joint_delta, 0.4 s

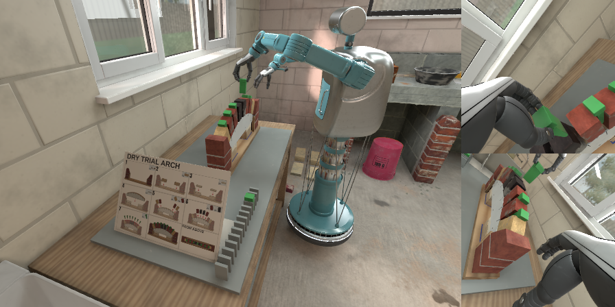R joints 83 81 -81 119 83 -39 -2, 475 -301 294, 22 6 -97, 75 62 21, 88, tips 15 -5 125, 21 99 126, 4 98 125. L joints 119 13 -100 79 79 -74 55, 574 29 416, 2 13 -99, -98 20 1, 31, tips 15 -23 124, 21 -68 125, 4 -69 125. Torso joints 364. Base. Camera 446 1346 709, 14 -85 -50, -99 -15 -2

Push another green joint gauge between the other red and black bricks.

R499501500500502501498499t500500500i500500500m500500500 L478483492489476516514485t502479494i499514496m500507498 B500500500
